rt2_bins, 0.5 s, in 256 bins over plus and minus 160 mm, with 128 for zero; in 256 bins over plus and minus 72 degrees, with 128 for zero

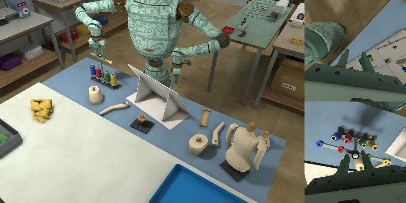R 345 -306 251, 0 0 -100, -22 98 0, 35. L 295 261 132, 0 0 -100, 96 27 0, 37. Base. Camera 1631 592 1135, -70 -27 -66, -36 93 0

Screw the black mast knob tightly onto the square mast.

0 128 128 128 128 128 200 174 128 128 128 128 128 128 170 128 128 128
